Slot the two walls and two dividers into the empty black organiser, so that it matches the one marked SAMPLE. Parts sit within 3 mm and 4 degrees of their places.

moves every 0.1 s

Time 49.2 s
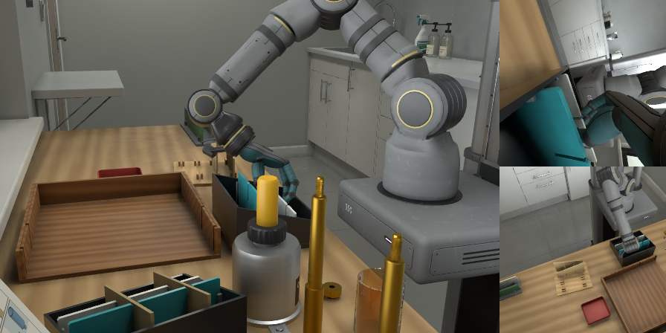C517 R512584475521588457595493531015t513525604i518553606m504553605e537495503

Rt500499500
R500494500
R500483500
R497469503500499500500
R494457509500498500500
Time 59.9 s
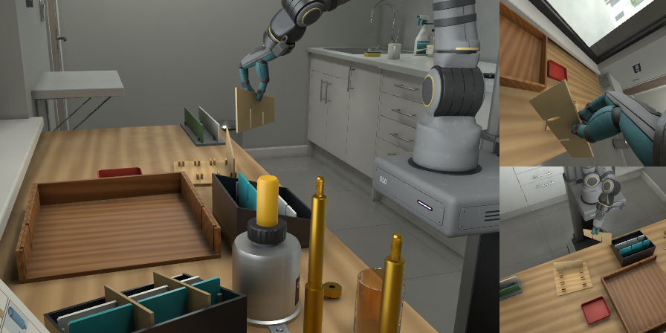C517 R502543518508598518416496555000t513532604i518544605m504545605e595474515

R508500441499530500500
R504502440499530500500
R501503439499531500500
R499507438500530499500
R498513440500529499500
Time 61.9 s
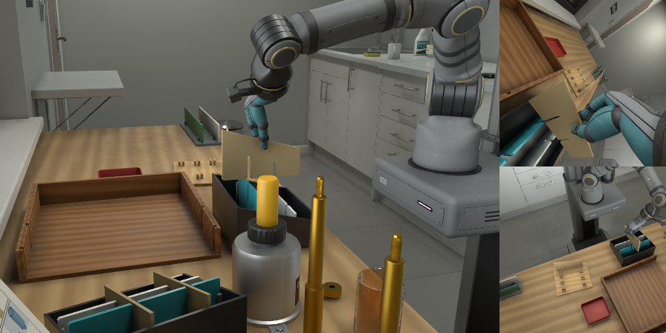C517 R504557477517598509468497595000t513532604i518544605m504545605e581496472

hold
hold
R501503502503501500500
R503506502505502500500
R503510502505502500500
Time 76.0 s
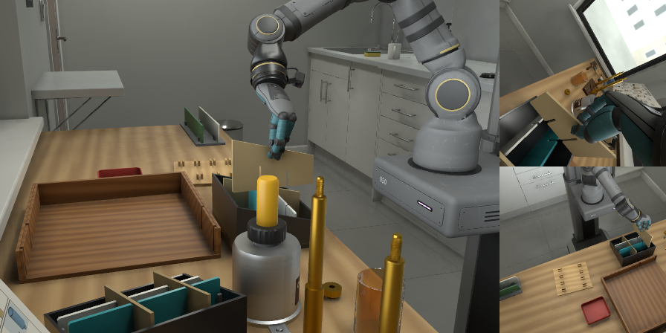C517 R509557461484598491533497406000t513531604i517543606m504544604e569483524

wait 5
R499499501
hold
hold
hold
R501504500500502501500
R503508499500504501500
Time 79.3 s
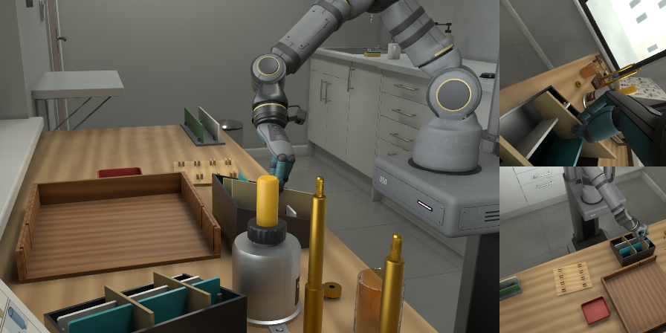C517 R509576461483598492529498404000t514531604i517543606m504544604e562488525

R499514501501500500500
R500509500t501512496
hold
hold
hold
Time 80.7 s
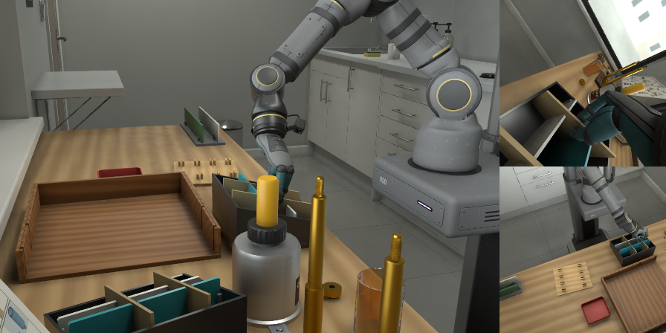C517 R509580461482598493529499404010t513526605i518548607m504549604e560490525

Rt500496500i500510499m500507501
Ri500503499
Rm499502500
hold
R500494500t499500500i500499500
R500483500
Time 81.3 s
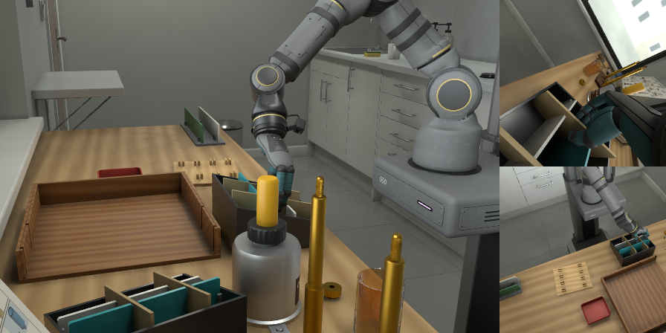C517 R509579461483598493529499404022t513522605i518557606m503556605e560490525

R501468501
R504453502
R511446507
R522446512
R528456515
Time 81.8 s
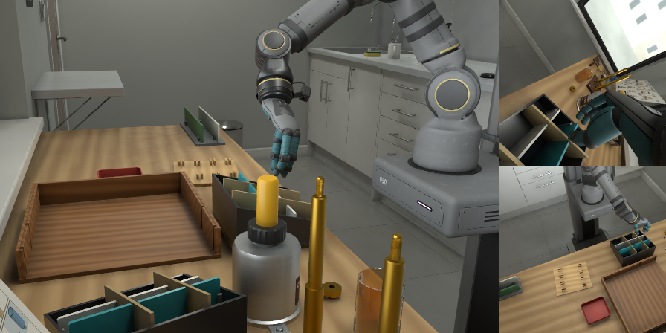C517 R512562463482598493529499404022t512522605i518556606m503556605e572482524

R527469515
R520481511
R512490507
hold
hold
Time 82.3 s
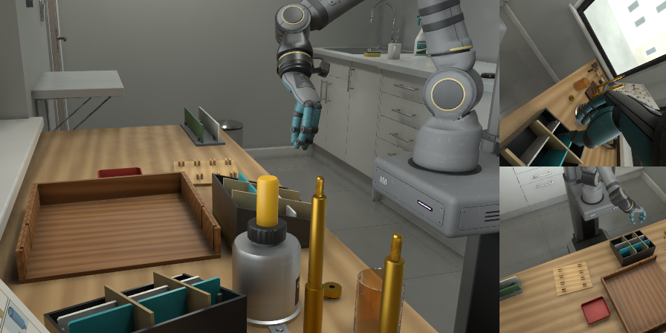C517 R520553467482598493529499404022t512522605i518556606m503556605e584476521

hold
hold
hold
hold
hold
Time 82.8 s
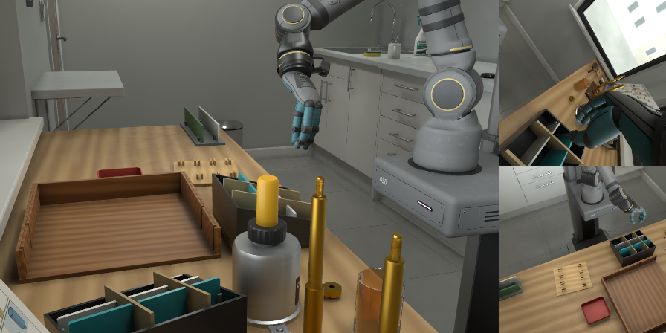C517 R520553467482598493529499404022t512522605i518556606m503556605e584476521

hold
hold
hold
hold
hold
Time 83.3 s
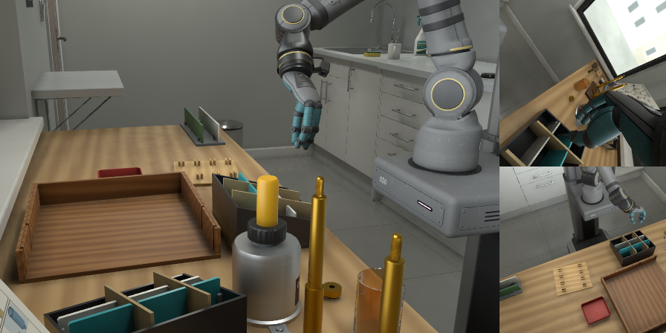C517 R520553467482598493529499404022t512522605i518556606m503556605e584476521

done
